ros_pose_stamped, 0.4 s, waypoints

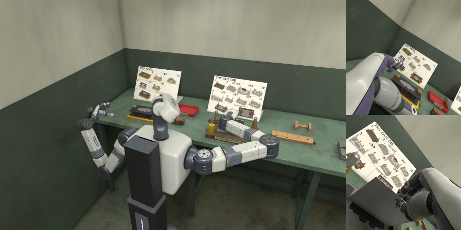R 660 -181 165, 66 -10 -75, 75 15 64, 0, tips 15 38 123, 24 49 125, 5 48 124, -10 43 56, -22 42 51. L 268 519 254, 84 -49 -23, -54 -79 -28, 96, tips 15 12 123, 21 -106 124, 4 -106 125, -13 -107 122, -28 -104 102. Base. Camera -854 -591 1075, 75 43 -50, 49 -87 -3
right_pose: {position: {x: 0.6596, y: -0.1809, z: 0.1655}, orientation: {x: 0.622, y: 0.698, z: 0.194, w: 0.298}}
right_gripper: {position: 0.0000}
right_thumb: {thumb_x: 0.0146, thumb_y: 0.0375, thumb_z: 0.1232}
right_index: {index_x: 0.0244, index_y: 0.0488, index_z: 0.1248}
right_middle: {middle_x: 0.0054, middle_y: 0.0478, middle_z: 0.1240}
right_ring: {ring_x: -0.0101, ring_y: 0.0433, ring_z: 0.0562}
right_little: {little_x: -0.0223, little_y: 0.0421, little_z: 0.0510}
left_pose: {position: {x: 0.2684, y: 0.5190, z: 0.2543}, orientation: {x: 0.720, y: -0.314, z: 0.615, w: 0.074}}
left_gripper: {position: 0.0960}
left_thumb: {thumb_x: 0.0150, thumb_y: 0.0120, thumb_z: 0.1231}
left_index: {index_x: 0.0211, index_y: -0.1056, index_z: 0.1242}
left_middle: {middle_x: 0.0040, middle_y: -0.1062, middle_z: 0.1253}
left_ring: {ring_x: -0.0126, ring_y: -0.1069, ring_z: 0.1215}
left_little: {little_x: -0.0282, little_y: -0.1044, little_z: 0.1022}
base: {forward: 0.0000, left: 0.0000, turn_left: 0.000}

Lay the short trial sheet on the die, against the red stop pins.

right_pose: {position: {x: 0.6326, y: -0.1838, z: 0.1196}, orientation: {x: 0.652, y: 0.662, z: 0.211, w: 0.303}}
right_thumb: {thumb_x: 0.0161, thumb_y: 0.0616, thumb_z: 0.1123}
right_index: {index_x: 0.0209, index_y: 0.0389, index_z: 0.1199}
right_middle: {middle_x: 0.0047, middle_y: 0.0321, middle_z: 0.1134}
right_ring: {ring_x: -0.0104, ring_y: 0.0426, ring_z: 0.0568}
right_little: {little_x: -0.0218, little_y: 0.0417, little_z: 0.0515}
left_pose: {position: {x: 0.2682, y: 0.5186, z: 0.2547}, orientation: {x: 0.720, y: -0.314, z: 0.615, w: 0.074}}
base: {forward: -0.0002, left: 0.0000, turn_left: 0.000}
